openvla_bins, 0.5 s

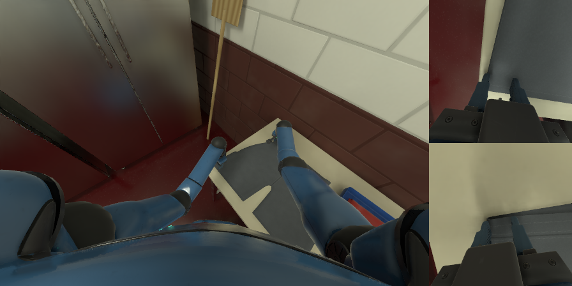R 439 -9 980, 27 35 90, 61 66 -44, 39. L 22 131 890, 0 56 83, 60 66 -45, 39. Base. Camera 1647, 0 -56 -83

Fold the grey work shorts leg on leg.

128 131 131 128 128 128 104 128 130 131 128 128 128 104 128 128 128
